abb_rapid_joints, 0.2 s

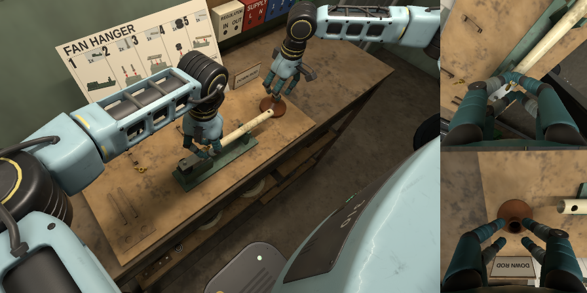R joints 75 70 -86 106 82 -82 -52, 449 -335 96, 0 -1 -100, 3 100 -1, 25, tips 19 -21 131, 19 21 131, -19 21 131, -19 -21 131. L joints 89 15 -97 97 -92 83 -59, 415 -16 122, 0 0 -100, -78 -63 0, 0, tips 19 2 130, 19 -8 130, -19 -2 130, -19 9 130. Torso joints 755. Base. Camera 161 178 625, 39 -38 -84, -64 -76 5
T_ROB_R: MoveAbsJ [74.9,70.4,-85.7,106.0,81.6,-82.0,-52.2], vmax, fine, tool0;
T_ROB_R: g_MoveTo 25.1;
T_ROB_R: Set_thumb [18.6,-20.6,131.1];
T_ROB_R: Set_index [18.6,20.8,131.2];
T_ROB_R: Set_middle [-18.6,21.0,131.3];
T_ROB_R: Set_ring [-18.6,-21.0,131.2];
T_ROB_L: MoveAbsJ [89.0,14.9,-97.4,96.5,-91.8,82.5,-59.4], vmax, fine, tool0;
T_ROB_L: g_MoveTo 0.0;
T_ROB_L: Set_thumb [18.5,2.4,129.8];
T_ROB_L: Set_index [18.6,-8.1,130.5];
T_ROB_L: Set_middle [-18.6,-1.7,129.5];
T_ROB_L: Set_ring [-18.6,8.9,130.4];
Set_torso [755.0];
Set_base [0.0,0.0,0.0];

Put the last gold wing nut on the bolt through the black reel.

T_ROB_R: g_MoveTo 25.2;
T_ROB_R: Set_thumb [18.6,-20.8,131.2];
T_ROB_R: Set_index [18.6,20.8,131.5];
T_ROB_R: Set_middle [-18.6,21.4,131.6];
T_ROB_R: Set_ring [-18.6,-21.3,131.3];
T_ROB_L: MoveAbsJ [90.7,16.2,-95.9,96.9,-89.9,84.4,-56.1], vmax, fine, tool0;
T_ROB_L: Set_thumb [18.9,-7.5,124.3];
T_ROB_L: Set_index [18.6,10.3,120.6];
T_ROB_L: Set_middle [-18.6,14.0,119.9];
T_ROB_L: Set_ring [-18.6,-8.8,121.2];
Set_base [-0.2,0.1,0.0];
